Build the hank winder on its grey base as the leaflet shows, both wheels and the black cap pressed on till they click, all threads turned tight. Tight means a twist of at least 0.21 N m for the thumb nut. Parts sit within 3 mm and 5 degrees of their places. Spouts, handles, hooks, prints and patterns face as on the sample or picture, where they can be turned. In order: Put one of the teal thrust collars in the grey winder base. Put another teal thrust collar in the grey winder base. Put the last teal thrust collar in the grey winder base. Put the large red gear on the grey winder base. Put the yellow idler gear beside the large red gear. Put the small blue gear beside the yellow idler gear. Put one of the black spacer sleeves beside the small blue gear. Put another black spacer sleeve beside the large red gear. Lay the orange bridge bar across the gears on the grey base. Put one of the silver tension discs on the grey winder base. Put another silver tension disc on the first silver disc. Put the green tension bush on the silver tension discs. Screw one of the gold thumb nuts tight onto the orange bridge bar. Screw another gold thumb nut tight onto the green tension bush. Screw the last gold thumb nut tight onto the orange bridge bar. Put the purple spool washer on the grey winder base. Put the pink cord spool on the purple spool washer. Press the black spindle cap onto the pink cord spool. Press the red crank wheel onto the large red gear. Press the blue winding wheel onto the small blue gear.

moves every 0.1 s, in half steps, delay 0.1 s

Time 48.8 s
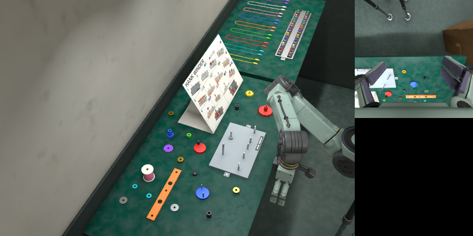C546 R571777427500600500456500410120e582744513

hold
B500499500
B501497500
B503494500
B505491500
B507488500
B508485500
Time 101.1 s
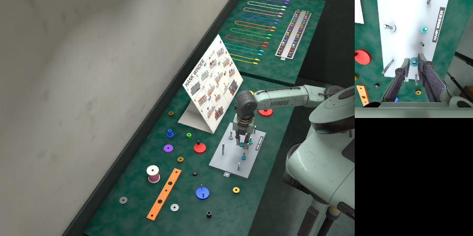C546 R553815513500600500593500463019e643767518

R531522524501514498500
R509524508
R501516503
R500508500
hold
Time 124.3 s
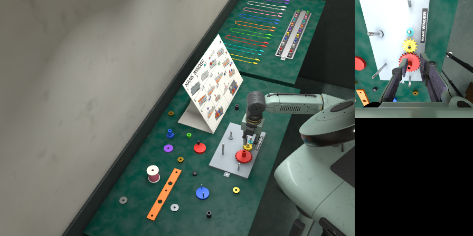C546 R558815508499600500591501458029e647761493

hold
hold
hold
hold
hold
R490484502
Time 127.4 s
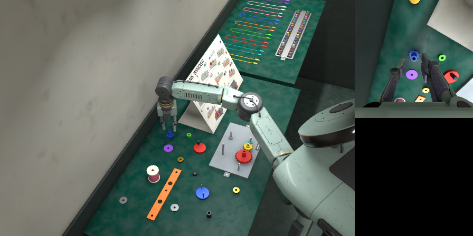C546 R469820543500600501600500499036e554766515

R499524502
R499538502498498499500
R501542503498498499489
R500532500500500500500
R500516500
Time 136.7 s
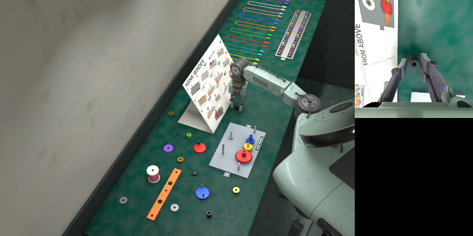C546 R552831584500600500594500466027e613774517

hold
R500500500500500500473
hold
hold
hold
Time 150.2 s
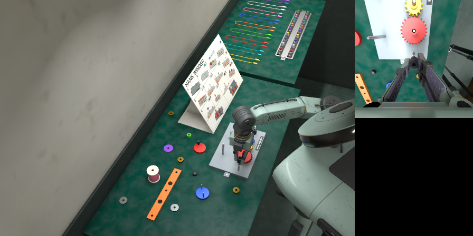C546 R544814487500600500590500457017e631769508

hold
hold
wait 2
R500504500
R500508500
R500512500
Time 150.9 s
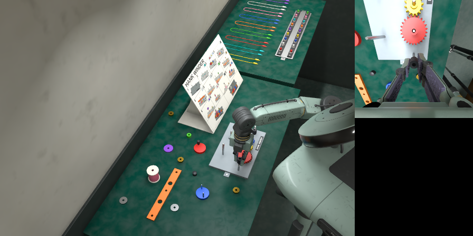C546 R544815487500600500590500457017e631769508

R500512500
R500512500
R500512500
R500512500
R500512500
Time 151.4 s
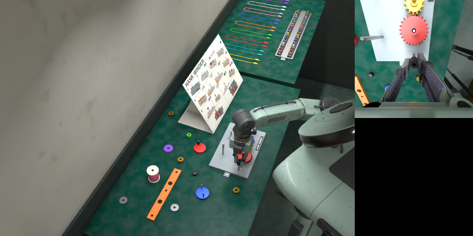C546 R544818488500600500590500457017e631771508

R500512500
R500512500
R500512500
R500512500
R500500500
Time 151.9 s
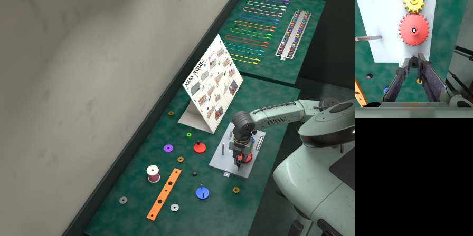C546 R544820487500600500590500457017e631772509

hold
hold
hold
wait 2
R500498500
R500494500
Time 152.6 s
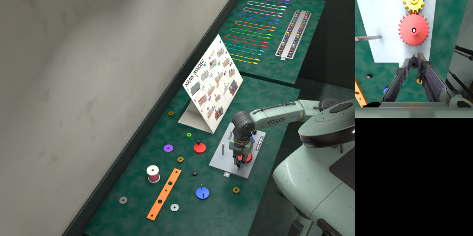C546 R544820487500600500590500457017e631772509

R500492500
hold
R500502500
R500508500
R500510500
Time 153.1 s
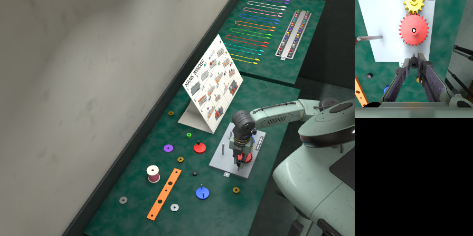C546 R544819487500600500590500457017e631772509

R500512500
R500512500
R500500500
hold
hold
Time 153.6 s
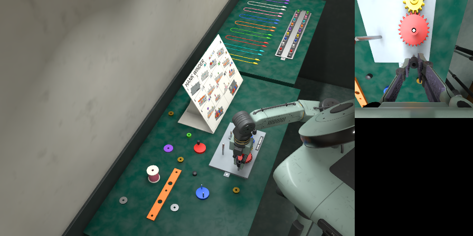C546 R544820488500600500590500457017e631773509

hold
hold
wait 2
R500496500
R500492500
hold
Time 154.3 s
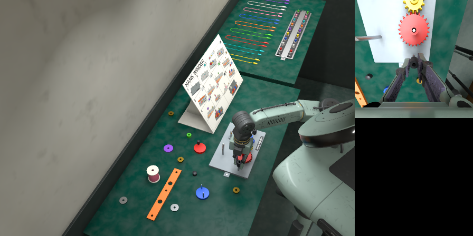C546 R544820487500600500590500457017e631772509

R500500500
R500506500
R500510500
R500512500
R500512500
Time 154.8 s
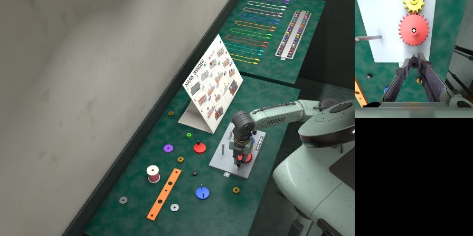C546 R544820487500600500590500457017e631773509

R500500500
hold
hold
hold
hold
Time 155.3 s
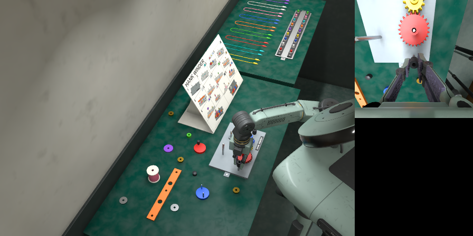C546 R544820487500600500590500457017e631773509

hold
R500498500
R500496500
R499494502
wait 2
R500504500
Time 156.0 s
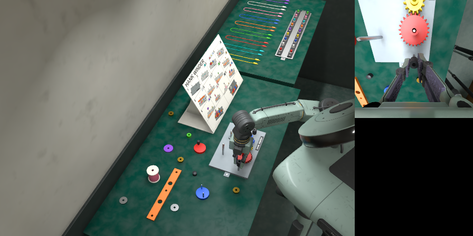C546 R544819488500600500590500457017e631773509

R500510500
R501512498
R501512498
R500500500
hold
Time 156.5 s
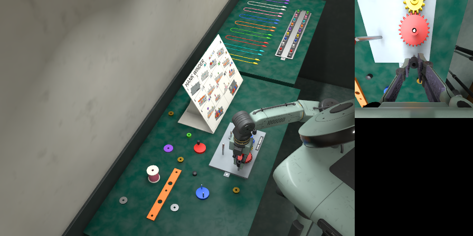C546 R544820488500600500590500457017e631773509

hold
hold
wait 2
R500498500
R501494498
R501494498
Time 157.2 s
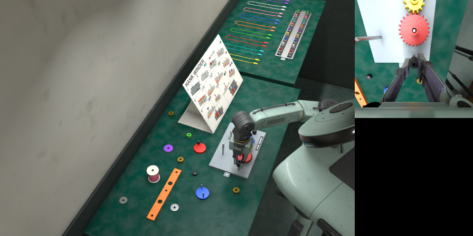C546 R544820488500600500590500457017e631773509

R500496500
R500502500
R500508500
R500512500
R500512500
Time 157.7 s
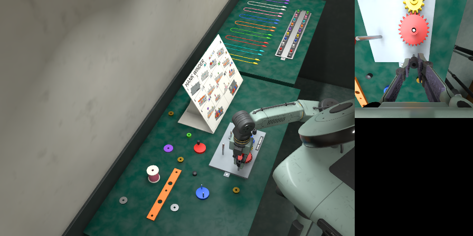C546 R544820487500600500590500457017e631773509

R500500500
hold
hold
hold
hold
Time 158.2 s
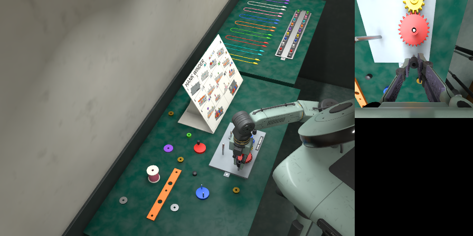C546 R544820487500600500590500457017e631774509

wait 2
R500498500
R499494502
R499494502
hold
R500502500
R500506500
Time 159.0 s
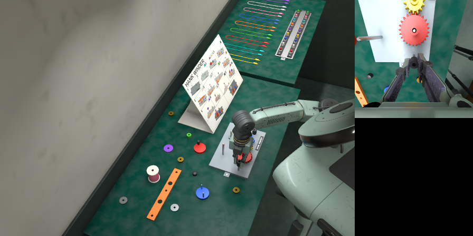C546 R544819488500600500590500457017e630773509

R500510500
R500512500
R500500500
hold
hold
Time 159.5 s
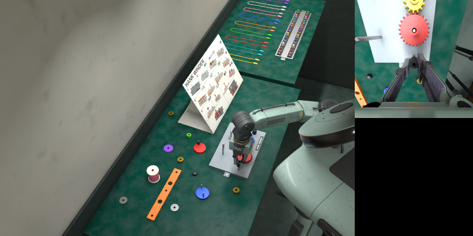C546 R544820488500600500590500457017e630774509

hold
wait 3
R500496500
R501494498
R501494498
hold
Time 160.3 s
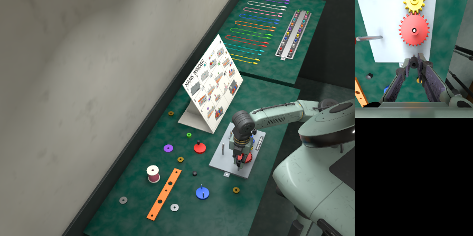C546 R544819487500600500590500457017e630773509

R500504500
R500508500
R500512500
R500512500
R500500500
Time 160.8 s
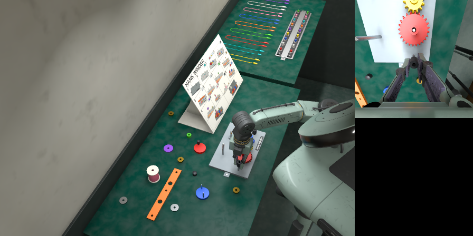C546 R544820487500600500590500457017e630774509

hold
hold
hold
hold
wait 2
R500496500
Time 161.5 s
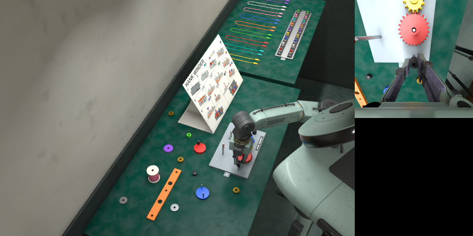C546 R544820487500600500590500457017e630774509

R499492502
hold
hold
R500506500
R500510500
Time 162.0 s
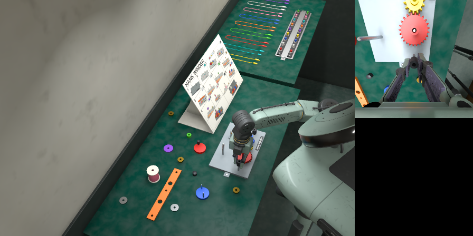C546 R544820488500600500590500457017e630774509

R501512498
R501512498
R500500500
hold
hold
